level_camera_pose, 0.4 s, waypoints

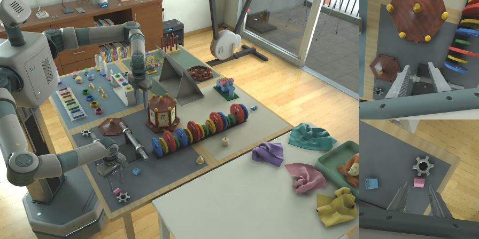R -311 1183 931, -1 100 0, -67 0 -74, 48. L -211 1012 1356, -1 100 0, 81 1 -59, 48. Base. Camera 2024, 0 64 77, 100 0 0
R422796483499600500433500426048 L447753589499600500581501441048 B500500500

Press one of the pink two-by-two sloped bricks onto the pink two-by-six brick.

R422800483500600500435500424048
